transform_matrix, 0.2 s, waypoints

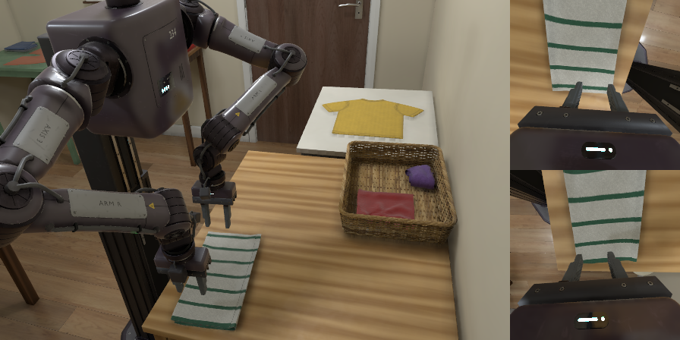R 230 -250 82, -1 9 -100, 99 11 0, 47. L 203 -19 82, 1 -10 -99, -99 -11 0, 47. Base. Camera 621 -813 820, -29 79 -54, 95 30 -8
right matrix: -0.111 0.994 -0.007 0.230 0.989 0.111 0.094 -0.250 0.094 0.003 -0.996 0.082; gripper: 0.047
left matrix: 0.107 -0.994 0.014 0.203 -0.989 -0.108 -0.102 -0.019 0.103 -0.003 -0.995 0.082; gripper: 0.047
base: 0.000 0.000 0.000

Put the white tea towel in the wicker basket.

right matrix: -0.110 0.994 -0.007 0.230 0.989 0.111 0.095 -0.249 0.095 0.004 -0.995 0.082
left matrix: 0.107 -0.994 0.014 0.204 -0.989 -0.108 -0.103 -0.019 0.104 -0.003 -0.995 0.081
